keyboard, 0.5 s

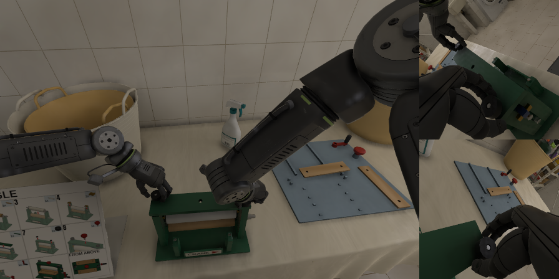R 101 456 292, 0 100 0, 79 0 61, 34, tips 13 16 105, 20 62 106, 5 63 106, -8 36 48, -19 35 43. L -154 458 308, -2 100 0, -99 -2 15, 33, tips 14 -16 104, 20 -62 105, 6 -63 105, -8 -35 49, -18 -35 44. Base. Camera 662, 0 63 77, 100 0 0

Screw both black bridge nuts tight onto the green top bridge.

R> f1 s1 q41 z3 thumb 0 1 0 ring 0 -1 4 little 1 -1 4 L> s1 q41 z4 thumb -1 1 0 middle 0 1 0 ring 0 1 5 little 0 1 3
